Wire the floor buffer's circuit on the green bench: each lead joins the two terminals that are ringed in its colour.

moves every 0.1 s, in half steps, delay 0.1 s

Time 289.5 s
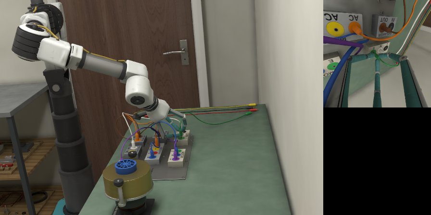C518 R500646635543573553545432558012t500485700i510506699m492506698e391543596

R503500497500480500500
R503500494499472501500
R500500494499470501500
R493500499500488500500
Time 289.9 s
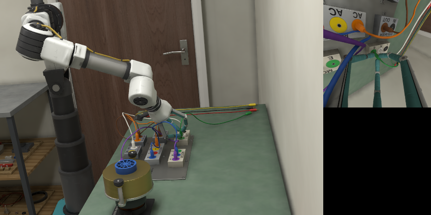C518 R500646635538573557540432561012t500485700i510507699m492506698e395543597

R487502505500510500500
R484502512500532500500
R485502513499544501500
R489504515499548501500
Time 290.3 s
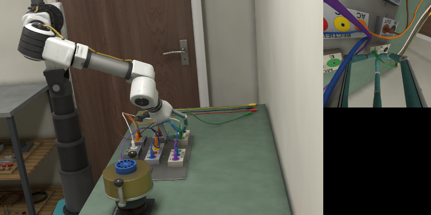C518 R500646635538573556540432561012t500485700i510507699m492506698e394543597

R493502510500542500500
R497504506500516500500
R500504500500486500500
R504504496500462500500e558496508
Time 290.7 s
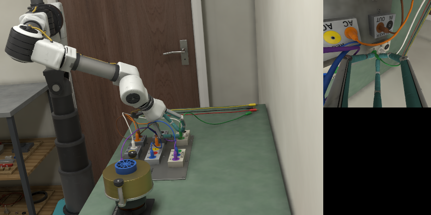C518 R499646635549574546553432551013t500485700i510507699m492507698e386543596

R506504497501456501500
R503500500503474500500
R496500504500498500500
R493498507500510500500
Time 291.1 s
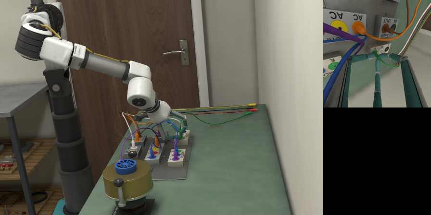C518 R500647635539573556542432560013t500485700i511508699m492507698e394543597

R493496507500512500500
hold
hold
hold
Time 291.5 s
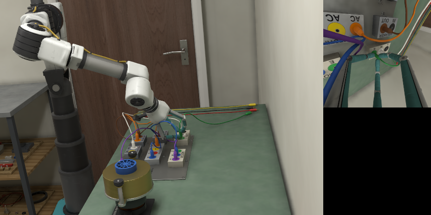C518 R500647635542573554545432557012t500485700i511506699m492506698e392543596

hold
R499494504485500513500t500502500i501500501m496501502
R503488508470500524500t500504499i496497499m501498500
R509484517453498536500t500509497i489493496m508494497
